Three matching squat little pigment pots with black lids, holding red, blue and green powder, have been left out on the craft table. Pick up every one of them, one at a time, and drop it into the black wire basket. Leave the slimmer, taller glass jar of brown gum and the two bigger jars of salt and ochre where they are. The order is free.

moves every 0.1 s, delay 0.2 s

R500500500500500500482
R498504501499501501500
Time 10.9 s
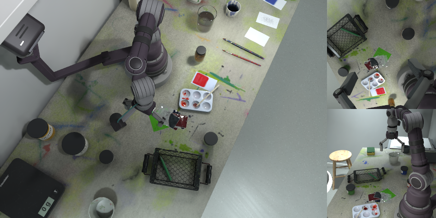C573 R490671299495600496411497546092e495622347

R494511503498502502500
R490519505495505504500
R486525507492509507500
R483528509490513509500e509496518
R482529510489514511500e504497515
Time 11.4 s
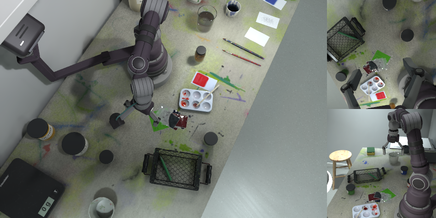C573 R487676300492599492414497550075e498622349

R481530510488515512500e502498510
R481531509488515513500e505500504
R481531510488515512500e511503498
R482530510488514512500
R482530509488514511500
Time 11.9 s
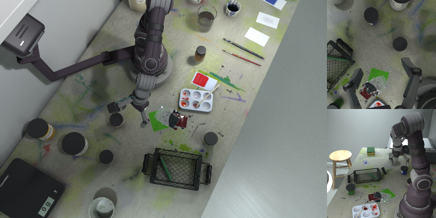C573 R479689304472594479428494569074e501621355

R481530509488515511500
R481530509488515511500
R480529509489514511500
R481526508491511509500
R484520506494507505500
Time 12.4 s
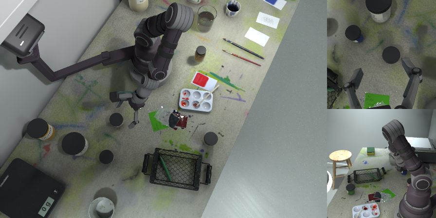C573 R470703308450581471447497585074e512627347

R489513504497504502500
hold
R498502501
hold
hold
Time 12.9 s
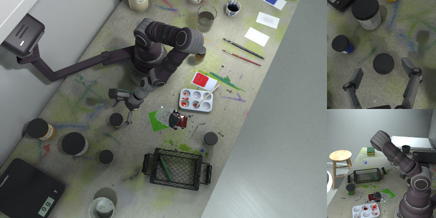C573 R465710311442576470455500589074e519638338

hold
R498505499
R496511498
R494516498
R494517498
R495515499
R496512499500500500463
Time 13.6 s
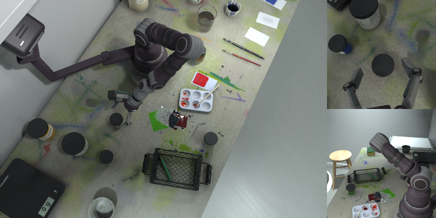C573 R463714310442576470455500589074e520641335

R498508499
R499504499
hold
hold
hold
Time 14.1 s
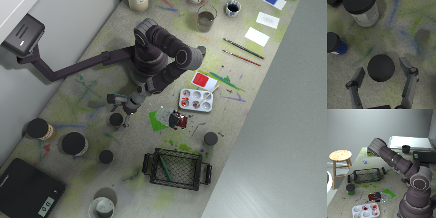C573 R462719309442576470455500589064e520647331

hold
hold
hold
R500494500
R502487498500499500500
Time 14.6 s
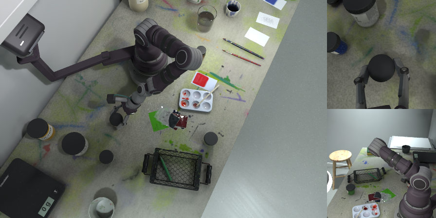C573 R462719309442576470455500589047e520647331

R508478492500496500500
R515472486500491500500
R522472480500486500500
R528476476500482500500
R532481472499480500500
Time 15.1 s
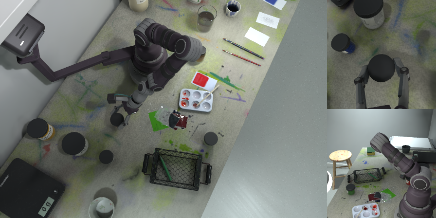C573 R463713308443576469452500588047e519639336

R533485470499479500500
R534488469499479500500
R535491469500479500500e503500505
R536494469500479500500
R536496469500478500500
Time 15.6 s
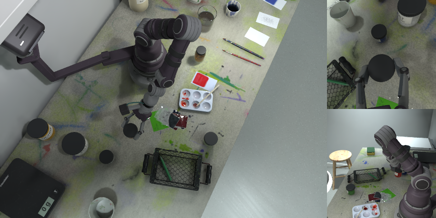C573 R477704296454576454429500571047e517632344

R536498469499478500500
R536500469499478500500
R536502469500479500500
R535504469500479499500
R535507470500479499500
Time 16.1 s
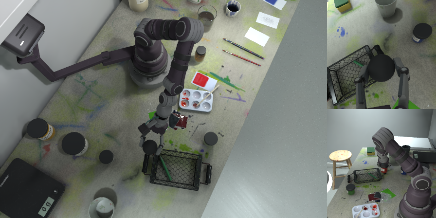C573 R495701280473575440409500540047e519634343

R535510470500479499500
R533513472500481500500
R529514475500484500500
R522514481499489500500
R515512487
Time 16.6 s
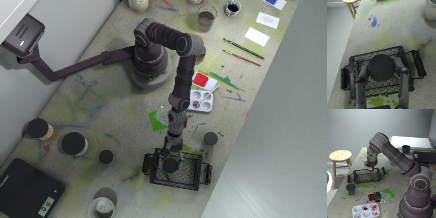C573 R510705267494576435400500509047e520641335

R508507494500498499500
hold
R500501500
hold
hold
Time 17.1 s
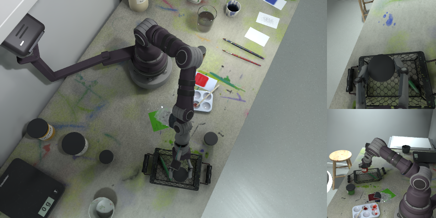C573 R517709261500576434400500500047e520647331

hold
R500506500
R499512499
R499517499
R499518499
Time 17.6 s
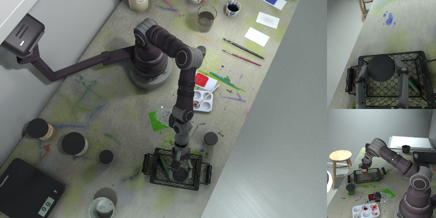C573 R517709261500576435400500500047e520647331

R500516500
R500513500
R500508500
R500504500500500500510
R500502500500500500509
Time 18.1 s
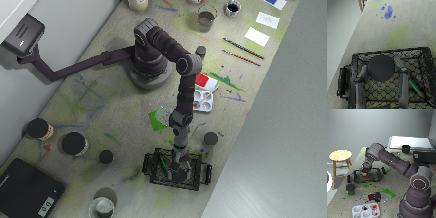C573 R517717261500576434400500499047e520652329

hold
hold
hold
hold
hold
hold
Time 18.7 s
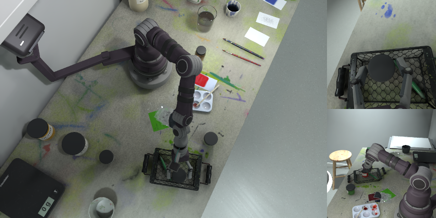C573 R517718261500576435400500499057e520653329

hold
hold
R500494504
R500487509
R502478517
R505473524500498500518
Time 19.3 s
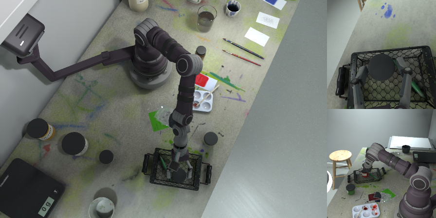C573 R517717261500576434400500500056e520652329

R514476534499493500500
R523483542499488500500
R530491546499485500500
R534497547499484500500
R535502545499485500500
